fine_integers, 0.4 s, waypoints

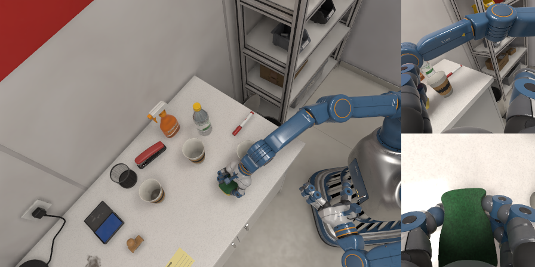R 739 27 986, 57 19 -80, 46 -88 12, 37, tips 0 -32 115, 15 26 117, -15 29 117. L 432 117 1129, 11 -99 -7, -94 -8 -32, 115, tips 0 72 116, 15 -71 117, -15 -71 117. Camera 685 332 2076, 12 -44 -89, -98 8 -17
73943,2733,98568,-28459,-7579,-9865,3736,0,-3235,11503,1542,2606,11659,-1517,2917,11685,43197,11683,112857,11798,-14625,14786,11460,0,7198,11557,1521,-7067,11728,-1519,-7067,11728

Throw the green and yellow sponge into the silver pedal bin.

71397,3389,107220,-28964,-5025,-11528,2217,0,-2751,11377,1544,2209,11541,-1524,2448,11592,43131,11677,112896,11798,-14630,14790,11460,0,7198,11557,1521,-7068,11728,-1519,-7068,11728
